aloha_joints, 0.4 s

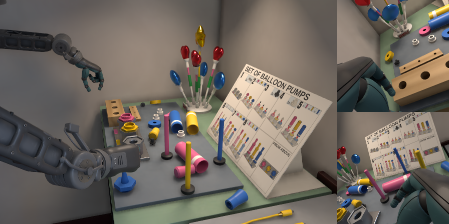R joints -3 66 -56 96 31 24 79, 343 -234 888, 5 86 -50, 100 -5 0, 20, tips 15 23 124, 15 71 125, 6 44 75, -10 40 66. L joints -44 19 10 125 10 -46 19, 298 355 892, 0 -1 -100, -98 -18 0, 18, tips 15 -24 124, 15 -70 126, 7 -44 74, -10 -40 66. Torso joints 531. Base. Camera 282 -913 1285, 25 89 -38, 96 -27 -1
[-0.775, 0.337, 0.175, 2.182, 0.179, -0.804, 0.331, 0.19, 0.015, -0.024, 0.124, 0.015, -0.070, 0.126, 0.007, -0.044, 0.074, -0.010, -0.040, 0.066, -0.058, 1.145, -0.979, 1.683, 0.542, 0.423, 1.381, 0.21, 0.015, 0.023, 0.124, 0.015, 0.071, 0.125, 0.006, 0.044, 0.075, -0.010, 0.040, 0.066, 0.531, 0.000, 0.000, 0.000]

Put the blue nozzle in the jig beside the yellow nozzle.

[-0.775, 0.337, 0.175, 2.182, 0.179, -0.804, 0.331, 0.18, 0.015, -0.024, 0.124, 0.015, -0.069, 0.125, 0.007, -0.044, 0.074, -0.010, -0.040, 0.066, 0.002, 1.039, -1.051, 1.523, 0.468, 0.479, 1.419, 0.11, 0.016, 0.031, 0.123, 0.016, 0.062, 0.124, 0.006, 0.044, 0.073, -0.010, 0.040, 0.065, 0.531, 0.000, 0.000, 0.000]
